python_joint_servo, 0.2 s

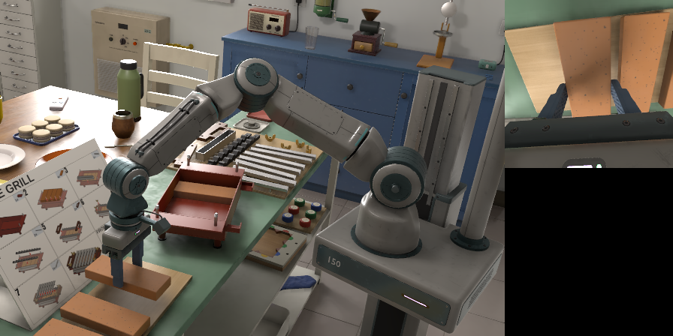R joints -109 -62 -124 85 -55 63 70, 524 -365 77, 0 0 -100, 96 29 0, 62. Torso joints 501. Base. Camera 1155 413 802, -72 -54 -43, -63 78 7
arm.servo_j([-1.910, -1.082, -2.172, 1.481, -0.962, 1.096, 1.219])
arm.gripper.move(0.062)
torso.move(0.501)
base.move(0.000, 0.000, 0.000)

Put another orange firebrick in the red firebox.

arm.servo_j([-1.815, -0.998, -2.110, 1.543, -0.919, 1.140, 1.147])
arm.gripper.move(0.052)
base.move(0.000, 0.000, -0.001)
